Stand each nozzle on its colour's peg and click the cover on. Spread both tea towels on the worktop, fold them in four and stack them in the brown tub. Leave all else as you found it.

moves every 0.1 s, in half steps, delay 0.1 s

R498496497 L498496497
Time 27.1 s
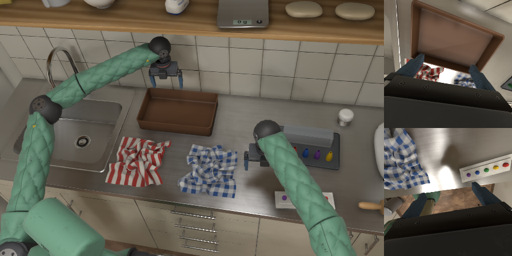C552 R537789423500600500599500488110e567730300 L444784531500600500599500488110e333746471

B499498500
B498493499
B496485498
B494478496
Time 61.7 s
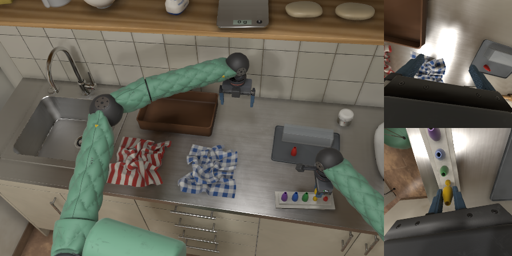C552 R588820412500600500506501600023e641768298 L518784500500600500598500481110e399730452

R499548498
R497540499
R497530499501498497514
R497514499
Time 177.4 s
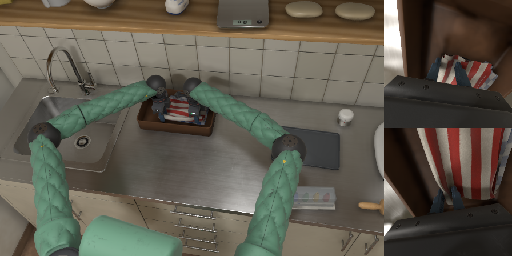C552 R473829518500600500518500598041e557763422 L432829526500600500517500598041e335756445

hold
hold
hold
R501466497 L501466497
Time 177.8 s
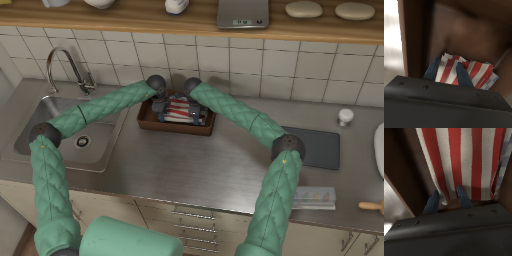C552 R473829518500600500518500598041e557763422 L432829526500600500517500598041e335756445

R501434496 L501434497
R502402495 L501404496
R502398489500500500504e491460503 L496398489500500500504e512462504
R508404474 L484404478
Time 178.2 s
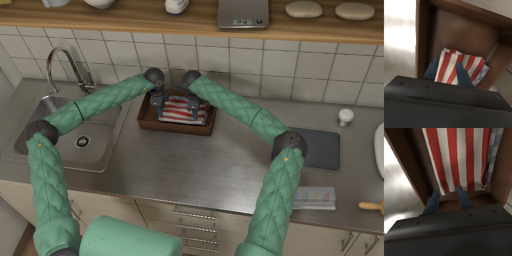C552 R473810517500600500518500598041e558755422 L432811525500600500517500598044e334749444

R513424453500500500511 L468422462500500500511
R521444431 L449444444
R525458415500500500507e554490473 L436458431500500500507
R528466403e557488469 L427464424
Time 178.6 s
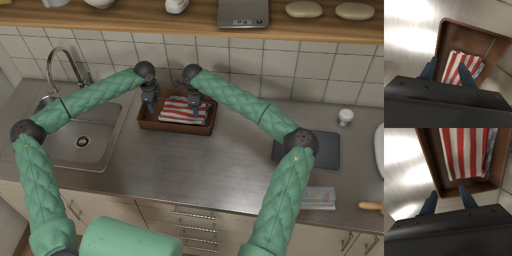C552 R477801505500600501518499598060e569749417 L422801515500600500517500598059e321743437

R529466401498500501507 L427466419500500500507
R529468401 L427468419
R530468403498498501507 L426468422498500501507e429496448
R529470401 L424468421e430492444
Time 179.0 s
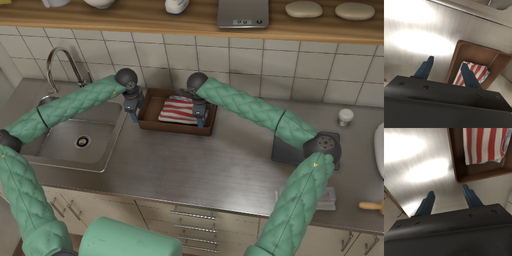C552 R483794486500600501518499598074e583746408 L407795499500600501517499598073e303742425

R527468402497500499505 L427470419498500501505
R526472410 L434472428
R523476426e534494471 L443476439
R516486450e521498482 L463482460
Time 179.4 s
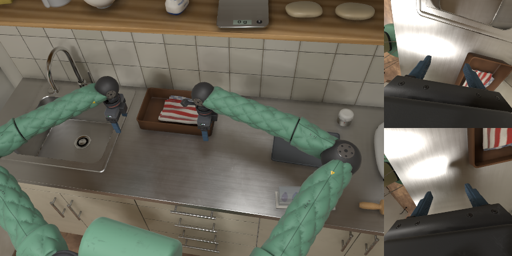C552 R488789468500600501518499598079e594744399 L393789485500600501517499598078e289742412

R511490471e508500493 L481490477
L495496491
R503498497
hold
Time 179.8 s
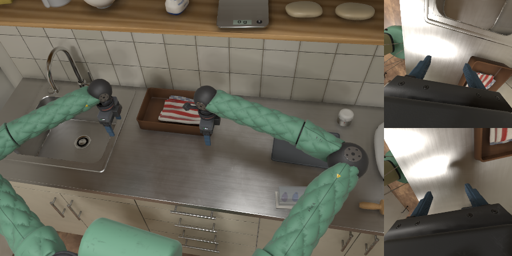C552 R489788465500600500518500598079e596743398 L390788482500600500517500598078e287742410

hold
hold
hold
hold
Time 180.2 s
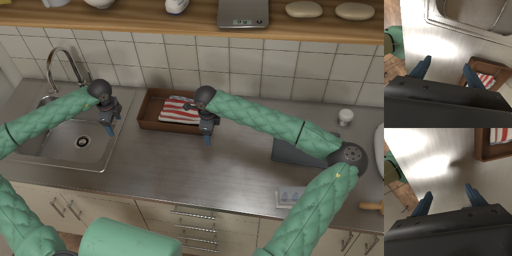C552 R489788464501600500518500598079e596743398 L390788482500600500517500598078e286742410

R501498497
hold
hold
hold
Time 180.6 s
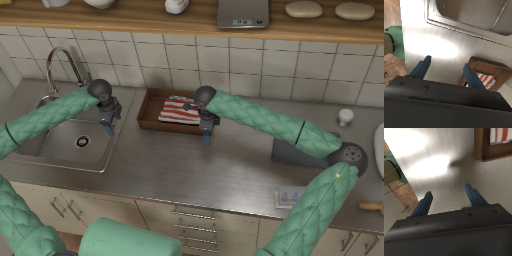C552 R489788464501600500518500598079e596743398 L390788482500600500517500598078e287742410

hold
hold
hold
hold
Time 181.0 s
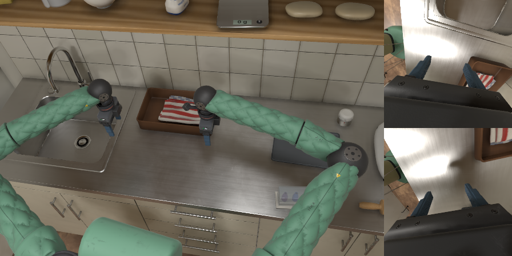C552 R489788464501600500518500598079e596743398 L390788482500600500517500598078e287742410

done
